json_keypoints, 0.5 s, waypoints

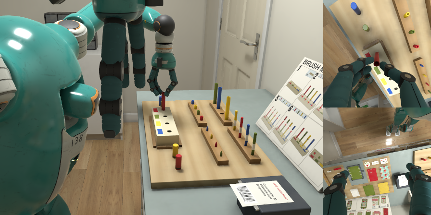R 321 -354 373, 0 0 -100, 0 100 0, 126, tips 0 -75 146, 12 74 147, -12 74 147. L 346 351 137, 0 0 -100, 93 -38 0, 14, tips 0 14 146, 12 -15 147, -12 -20 146. Base. Camera 378 -688 493, -3 93 -37, 100 4 1
{"right": {"points": [320.6, -354.7, 493.2, 321.0, -427.4, 373.0, 321.3, -281.3, 373.4], "thumb": [0.0, -74.9, 145.6], "index": [11.5, 73.6, 146.7], "middle": [-11.5, 73.6, 146.7]}, "left": {"points": [346.2, 351.8, 257.5, 362.2, 344.9, 137.5, 330.6, 357.9, 137.5], "thumb": [0.0, 13.7, 146.4], "index": [11.5, -15.1, 147.1], "middle": [-11.5, -20.0, 146.5]}, "base": [0.0, 0.0, 0.000]}

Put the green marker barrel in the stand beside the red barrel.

{"right": {"points": [321.1, -354.5, 493.6, 321.1, -427.4, 373.5, 321.4, -281.3, 373.7]}, "left": {"points": [355.0, 357.0, 285.4, 376.3, 348.5, 165.5, 334.2, 365.7, 165.4], "thumb": [0.0, 21.7, 145.4], "index": [11.5, -20.1, 146.1], "middle": [-11.5, -20.6, 146.5]}, "base": [0.6, -0.5, 0.000]}
